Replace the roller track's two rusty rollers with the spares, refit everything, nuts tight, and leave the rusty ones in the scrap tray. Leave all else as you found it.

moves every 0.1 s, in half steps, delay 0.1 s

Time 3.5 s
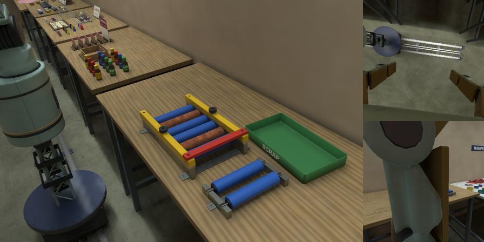C532 R345618435500600500550500413176e322441505

hold
B500497500
B500489500
B500478500
B500466500
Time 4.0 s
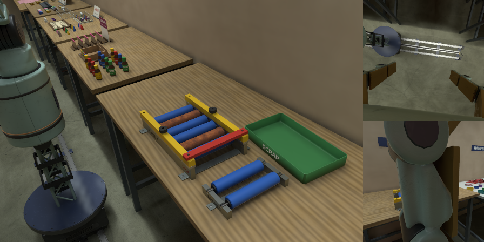C532 R347618432500600500550499413176e323441503

B500457500
B500449500
B500444500
B500440499
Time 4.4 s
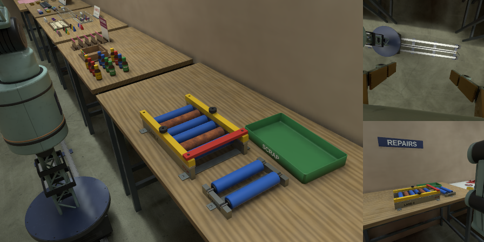C532 R357618415500600500550500413176e332441488

B500438499
B500439500
B500442500
B500446500
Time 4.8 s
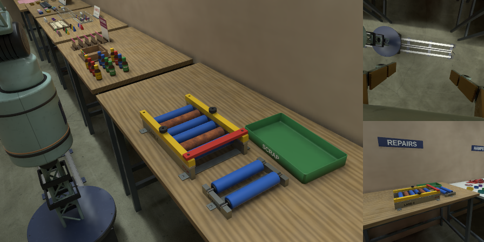C532 R370618392500600500550500413176e345441465

B500453500
B500462500
B500472500
B500482500
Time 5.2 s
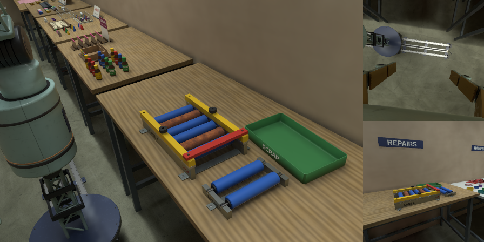C532 R380618375500600500550501413176e356441446

hold
hold
hold
hold
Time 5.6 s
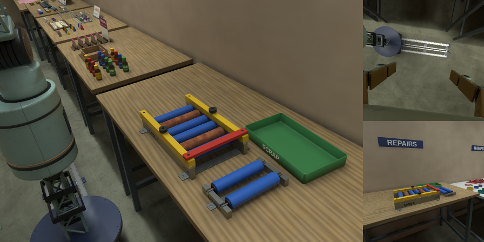C532 R381618373500600500550500413176e358441442

hold
hold
R526504517500500500460
R553508534500500500460
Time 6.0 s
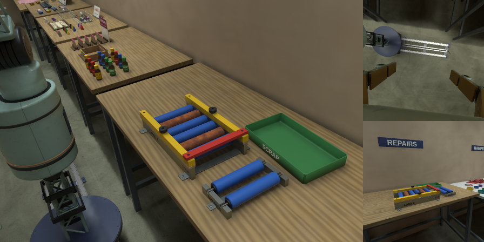C532 R383618374500600500550500413176e359441443

R577510548500500500460
R584510555500500500460
R589512558500500500460
R593512561500500498460
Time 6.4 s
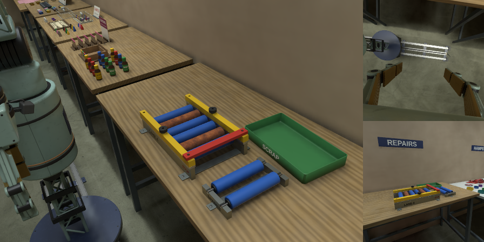C532 R398620384499600500550500413138e367441447

R591514559502500498460
R589514558503500496460
R591514559503500496460
R589512560503500496460
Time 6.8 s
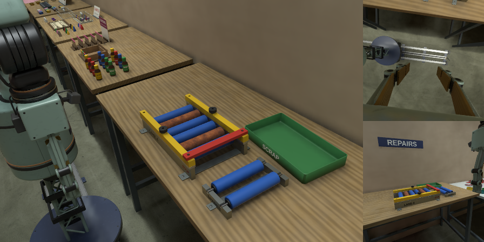C532 R418624396498600499549500413092e380442452

R591512559503500496462
R591512559
R591512559
R593514559
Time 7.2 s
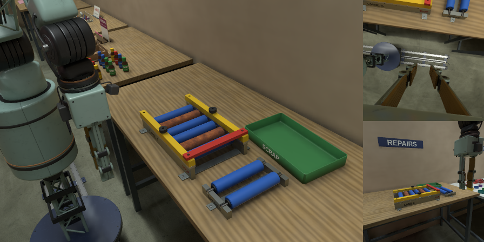C532 R440626411498600499549500413047e396445460

R591516559
R591514559
R591514559
R591514559
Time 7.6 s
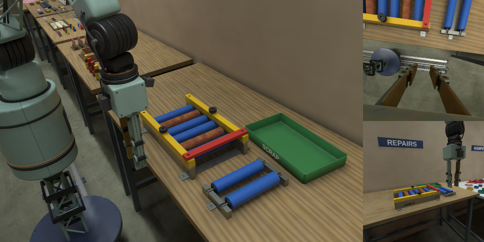C532 R458629422498600499549500413047e405447464

R593514559
R591514559
R592516557
R591516559
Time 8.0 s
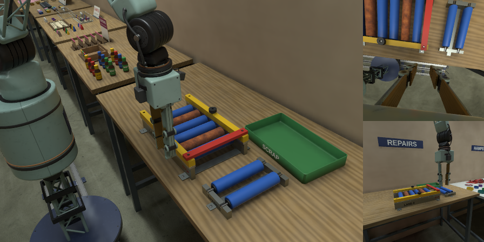C532 R478633434498600500549501413047e418452471

R591516559
R593518559
R592518557
R588518556
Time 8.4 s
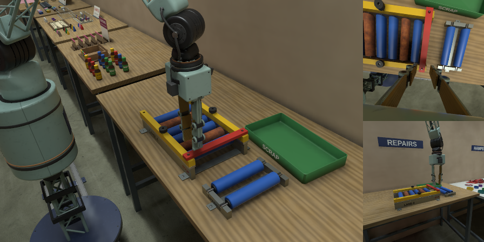C532 R498636447498600500549501413047e431459478

R577518548
R562518539
R540514525
R524510512
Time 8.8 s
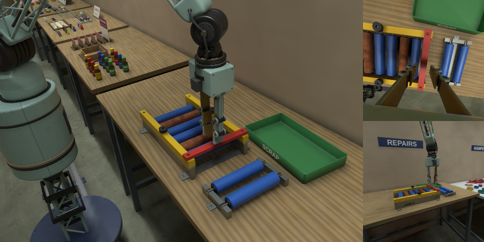C532 R513640457498600500549501413047e441466485

R510506504501500496500
hold
hold
hold
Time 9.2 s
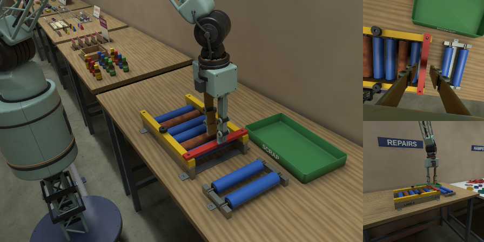C532 R515641458499600500549500413047e443468486

hold
R498510502
R498522502500498500500
R500532502
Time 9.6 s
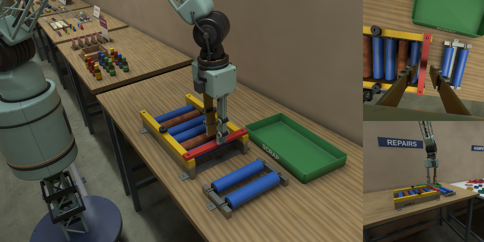C532 R514643458500600500549500413047e443468485

R500532500
R500518500
hold
hold
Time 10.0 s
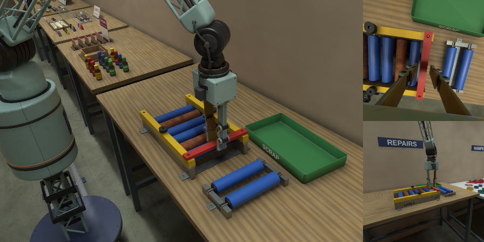C532 R515648458500600500550500413047e446471484

R500500500500500500460
R500502500500500500460
R500500500500500500460
R500500500500500500464
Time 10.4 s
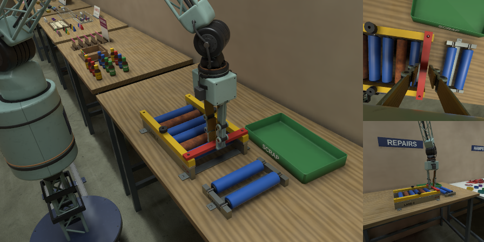C532 R515648458500600500550500413029e446471484

hold
hold
hold
hold
R500476500
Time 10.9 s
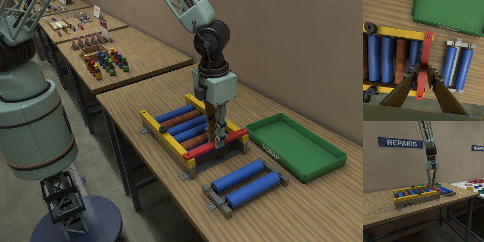C532 R515648458500600500550500413025e446471484

R501456496
R513456482
R531474461
R548490437
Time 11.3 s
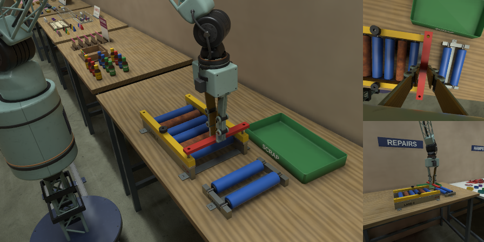C532 R517640456500600500550500413025e443468485

R557500421
R562508415
R562514415
R562518415
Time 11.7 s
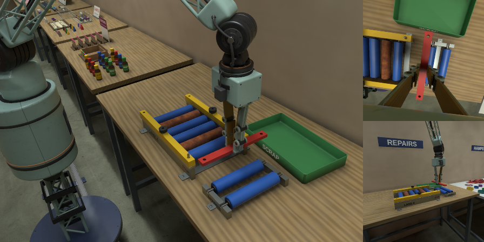C532 R529640439498600502550503413025e448477476

R561524417
R561528419
R561532419
R559538419
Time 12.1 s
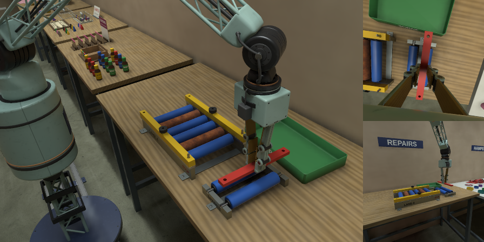C532 R542645421498600502550503413025e455493465

R556546423
R553556428
R550566436
R535568453
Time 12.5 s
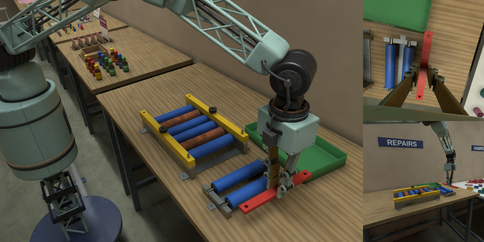C532 R553655404497600502550503413025e462515455

R521564473
R510548490
R504530499
R500512502
